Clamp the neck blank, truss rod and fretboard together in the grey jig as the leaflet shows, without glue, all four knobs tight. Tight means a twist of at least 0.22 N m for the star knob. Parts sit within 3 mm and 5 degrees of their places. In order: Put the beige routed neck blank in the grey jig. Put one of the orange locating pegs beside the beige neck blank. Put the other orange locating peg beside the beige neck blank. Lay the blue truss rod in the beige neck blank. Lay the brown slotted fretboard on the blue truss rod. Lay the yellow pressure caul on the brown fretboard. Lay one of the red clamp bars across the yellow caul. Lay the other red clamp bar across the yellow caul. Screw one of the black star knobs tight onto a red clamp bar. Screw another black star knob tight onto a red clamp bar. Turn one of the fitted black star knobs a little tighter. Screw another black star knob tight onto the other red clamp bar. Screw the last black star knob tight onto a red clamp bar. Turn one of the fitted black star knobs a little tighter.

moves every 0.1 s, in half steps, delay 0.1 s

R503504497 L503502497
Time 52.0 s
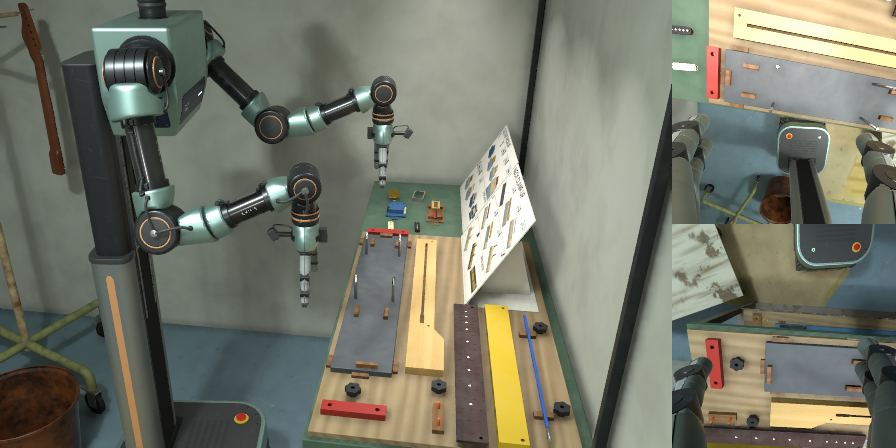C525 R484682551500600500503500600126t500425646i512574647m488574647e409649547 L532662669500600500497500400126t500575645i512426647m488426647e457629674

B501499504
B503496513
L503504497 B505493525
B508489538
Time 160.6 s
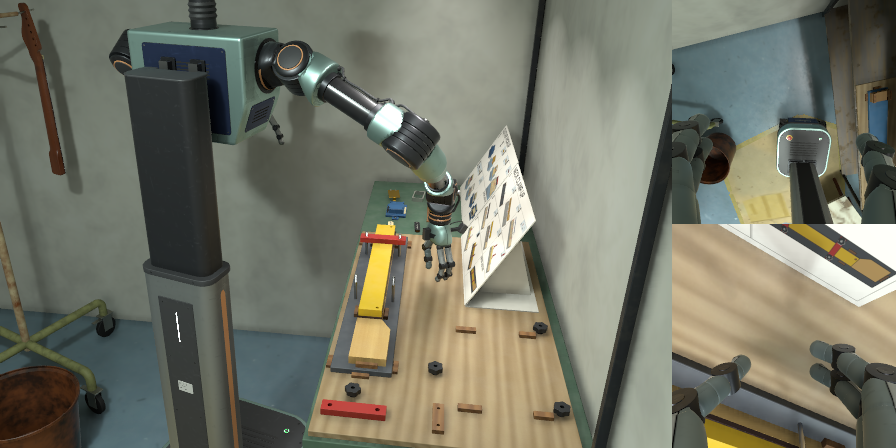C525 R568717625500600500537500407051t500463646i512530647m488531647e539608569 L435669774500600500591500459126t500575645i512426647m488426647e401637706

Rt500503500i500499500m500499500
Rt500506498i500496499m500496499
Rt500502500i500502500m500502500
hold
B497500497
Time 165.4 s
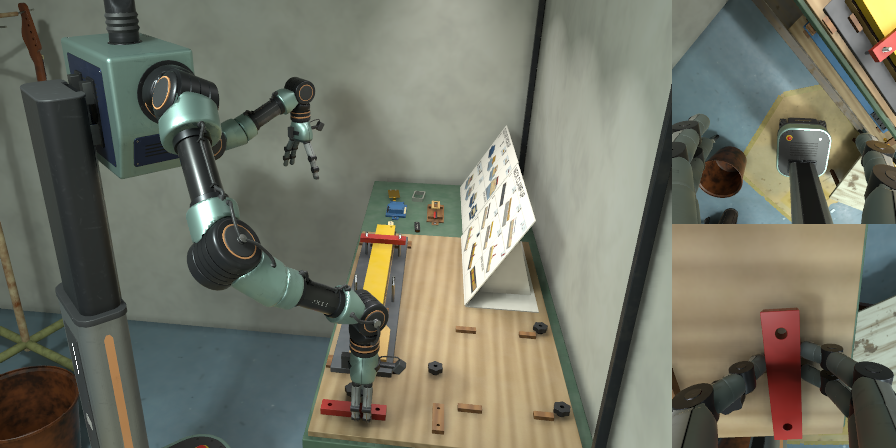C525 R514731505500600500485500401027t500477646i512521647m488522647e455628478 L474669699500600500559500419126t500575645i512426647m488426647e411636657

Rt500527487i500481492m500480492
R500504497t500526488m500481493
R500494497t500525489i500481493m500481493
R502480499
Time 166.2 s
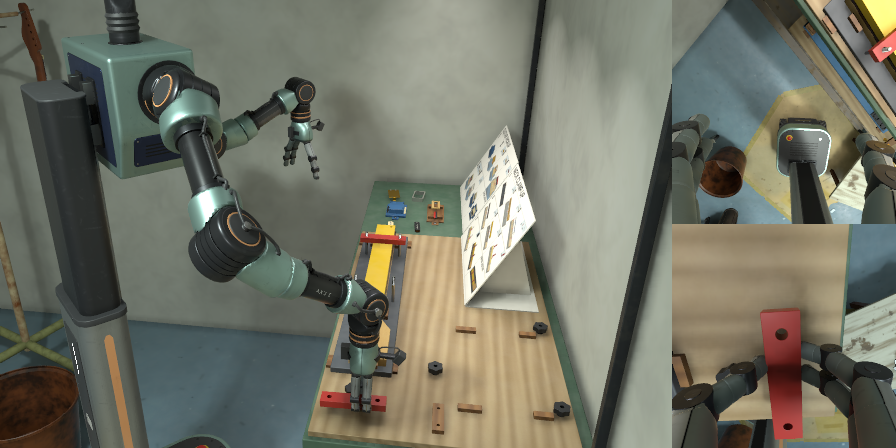C525 R514724504500600500485500401024t500479645i512520646m488520646e457621474 L474669699500600500559500419126t500575645i512426647m488426647e411636657

hold
hold
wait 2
R504504499
R506504501
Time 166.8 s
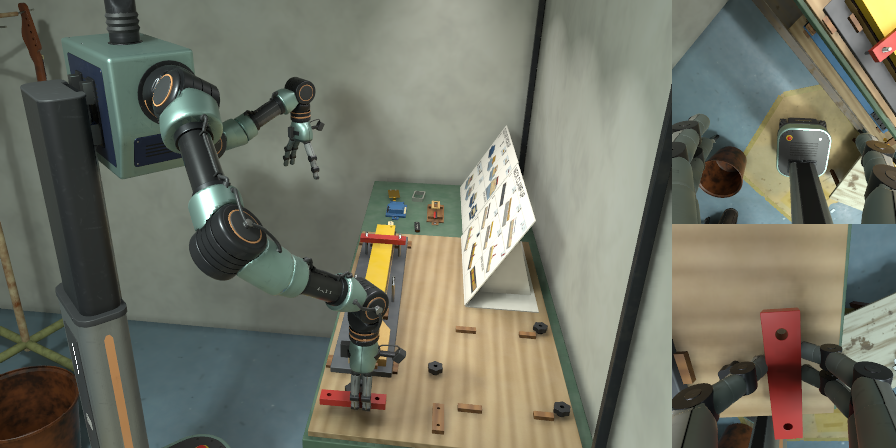C525 R514724504500600500485500401024t500479645i512520646m488520646e457620473 L474669699500600500559500419126t500575645i512426647m488426647e411636657

hold
hold
hold
R505496522
R509488546
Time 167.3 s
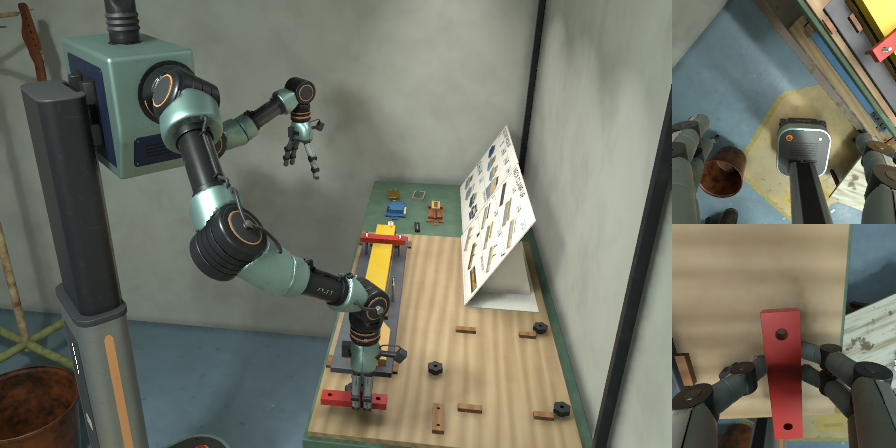C525 R514724505500600500485500401024t500479645i512520646m488520646e457621474 L474669699500600500559500419126t500575645i512426647m488426647e411636657

R514482578
R518480599
R520480610
R520482610
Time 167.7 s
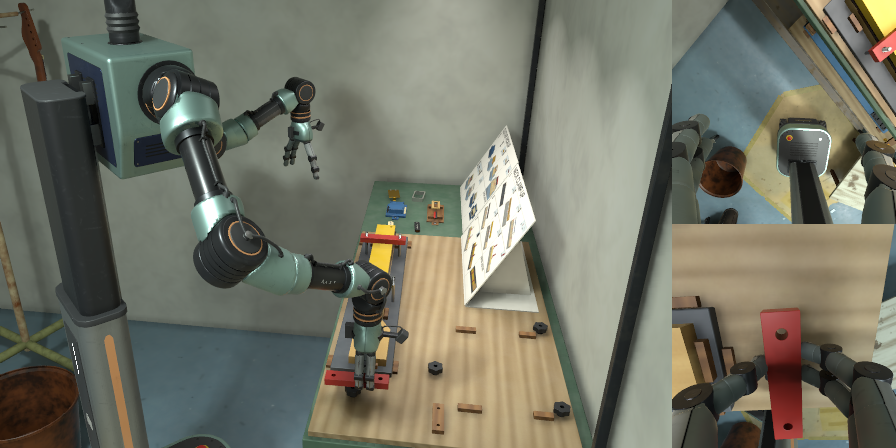C525 R517719522500600500485500401024t500479645i512520646m488520646e457632483 L474669699500600500559500419126t500575645i512426647m488426647e411636657

R519482613
R518482609
R518482611
R519482613500500503500
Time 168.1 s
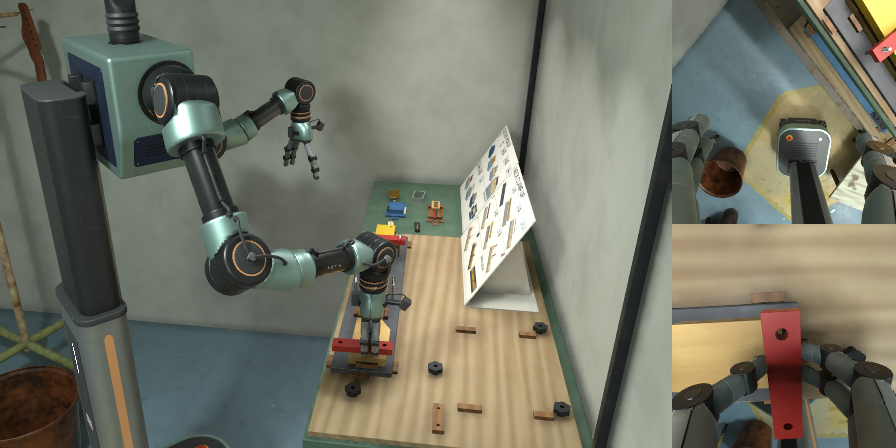C525 R520716543500600500485500401024t500479645i512520646m488520646e457644497 L474669699500600500559500419126t500575645i512426647m488426647e411636657

R519482613
R518482611
R518482609
R518480609
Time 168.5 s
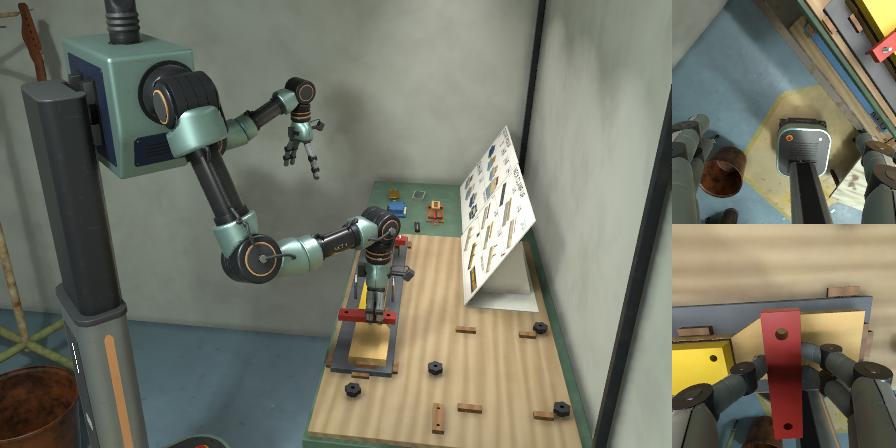C525 R524711570499600500485500401024t500479645i512520646m488520646e460653528 L474669699500600500559500419126t500575645i512426647m488426647e411636657

R520480610
R518482609
R519486606
R518492601
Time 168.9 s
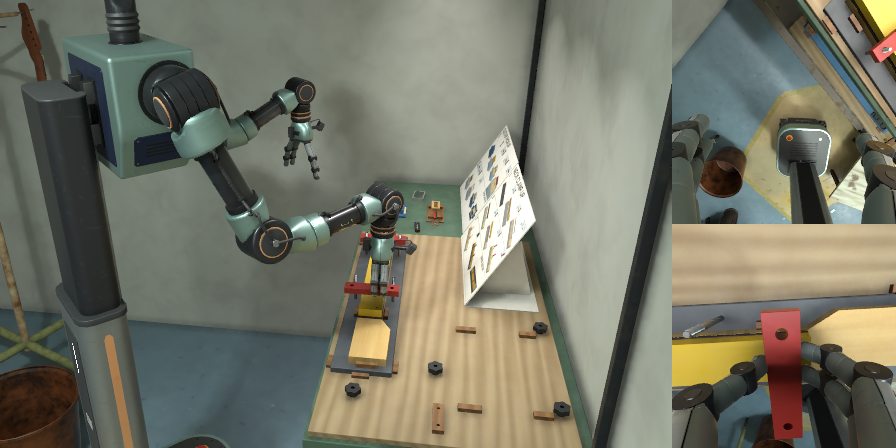C525 R528707594498600500485499401024t500479645i512520646m488520646e464651551 L474669699500600500559500419126t500575645i512426647m488426647e411636657

R513500582500502500500
R508508558
R506510526
hold
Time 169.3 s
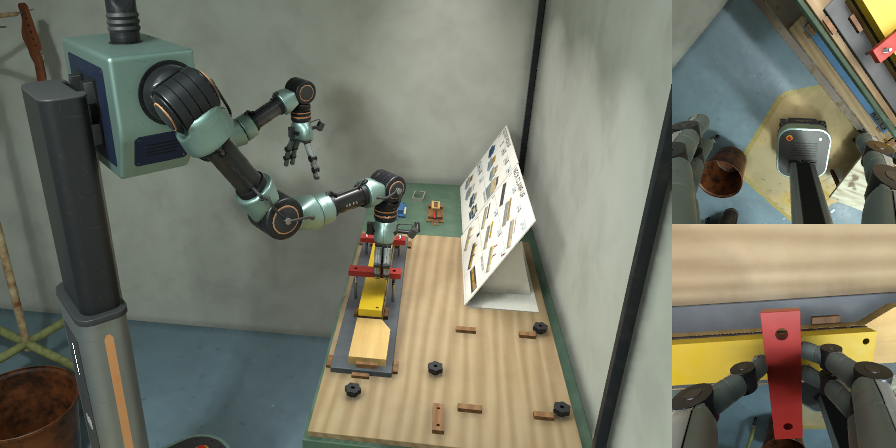C525 R530707610498600499484499401024t500479645i512520646m488520646e468645563 L474669700500600500559500419126t500575645i512426647m488426647e411636657

hold
hold
hold
hold
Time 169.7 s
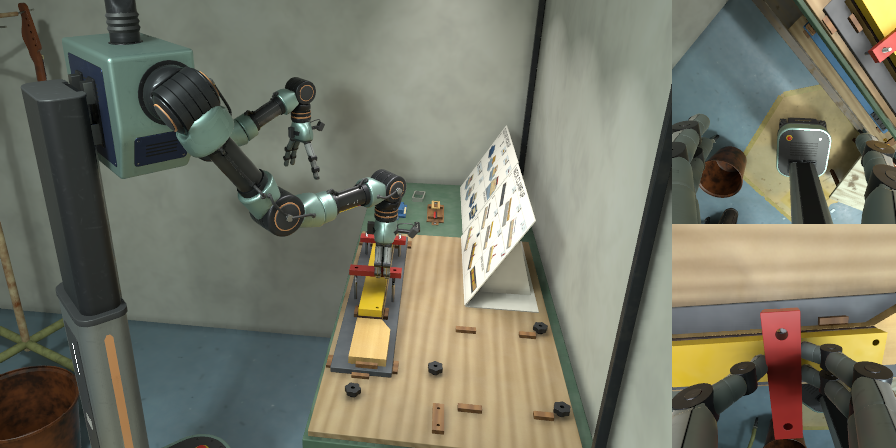C525 R531707610499600499484499401024t500479645i512520646m488520646e468645563 L474669699500600500559500419126t500575645i512426647m488426647e411636657

R500500497
hold
hold
R500500497
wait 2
R499502498
R497502497
hold
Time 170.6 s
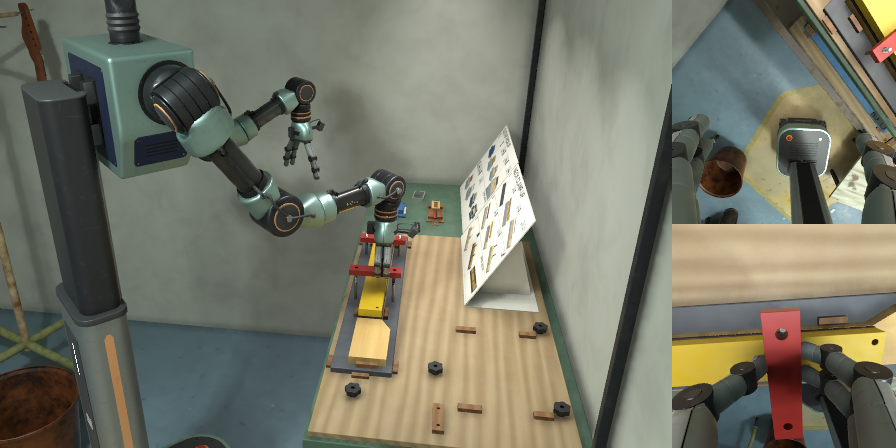C525 R530707610499600499484499401024t500479645i512520646m488520646e467646563 L474669699500600500559500419126t500575645i512426647m488426647e411636657

R499502498
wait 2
R502504499
R500506497498498501500
R500508497
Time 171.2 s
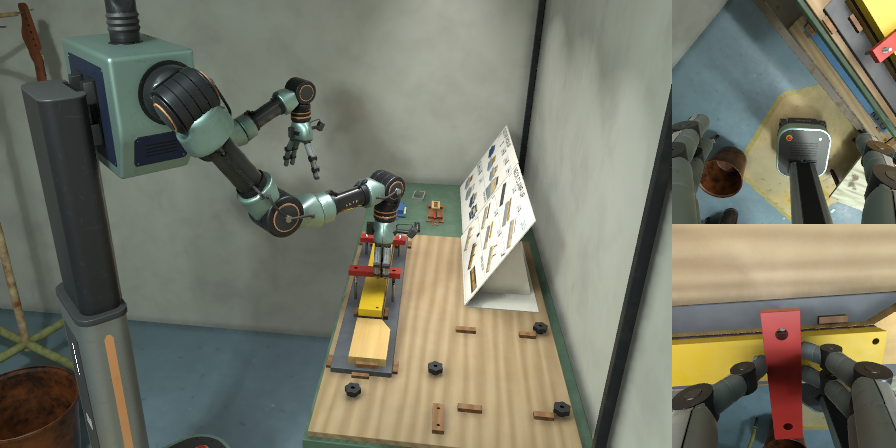C525 R530708610499600499484499401024t500479645i512520646m488520646e467646563 L474669699500600500559500419126t500575645i512426647m488426647e411636657

R500508497
hold
hold
hold
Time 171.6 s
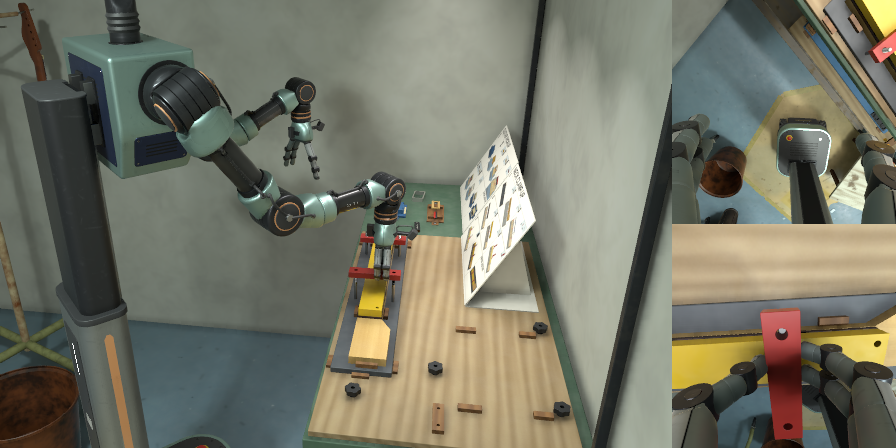C525 R530709610498600499485498401024t500479645i512520646m488520646e468645563 L474669699500600500559500419126t500575645i512426647m488426647e411636657

R500518497
R500534497
R500534497
R502524499
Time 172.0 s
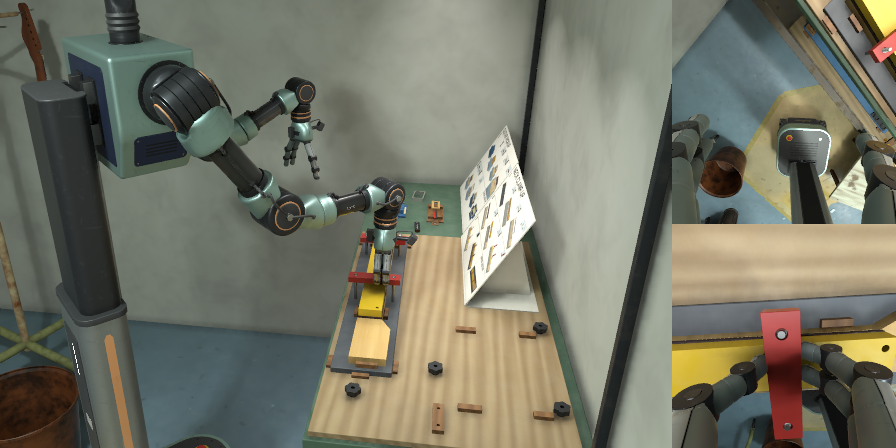C525 R530714609498600498485498401024t500479645i512520646m488520646e468645563 L474669699500600500559500419126t500575645i512426647m488426647e411636657

R502514499
hold
R499502498
hold
R499504498t500518493i500485495m500485495
